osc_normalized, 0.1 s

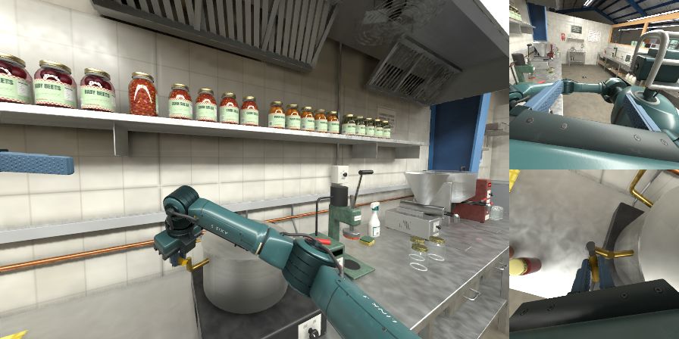R 630 -46 1203, 47 4 -88, 49 -84 22, 15. L 330 101 1471, -34 -94 -7, -93 34 -11, 110. Camera 112 -39 1483, 90 -43 -5, -43 -90 0

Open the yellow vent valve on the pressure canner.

[-0.007, 0.012, 0.000, 0.021, 0.003, -0.106, 1.00, 0.000, 0.000, 0.000, 0.000, 0.000, 0.000, -1.00]
